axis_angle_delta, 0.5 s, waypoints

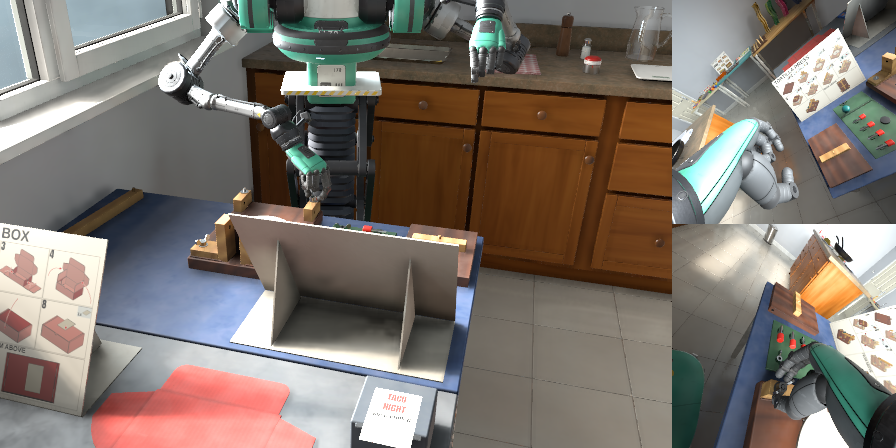R 315 -40 838, -1 0 -100, 54 84 0, 22, tips 14 28 125, 24 65 125, 6 66 126, -10 40 66, -21 39 60. L 399 332 1159, 0 0 -100, -98 21 0, 15, tips 18 -26 107, 17 -68 108, 6 -43 74, -10 -40 66, -21 -40 59. Base. Camera 1833 27 1542, -89 -1 -46, -1 100 0

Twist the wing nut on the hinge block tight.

right position: 0.1 0.1 0.0; rotation: -0.01 0.00 -1.00 21.6; gripper: 0.7; thumb: 0.3 0.3 -0.1; index: 0.1 0.0 0.0; middle: 0.0 -0.4 -0.1; ring: 0.0 0.0 0.1; little: 0.0 0.0 0.0
left position: 0.0 0.0 0.0; rotation: 0.57 -0.79 0.22 0.1; thumb: 0.0 0.0 0.0; index: 0.0 0.0 0.0; middle: 0.0 0.0 0.0; ring: 0.0 0.0 -0.1; little: 0.0 0.0 -0.1
base: 0.0 0.0 0.0
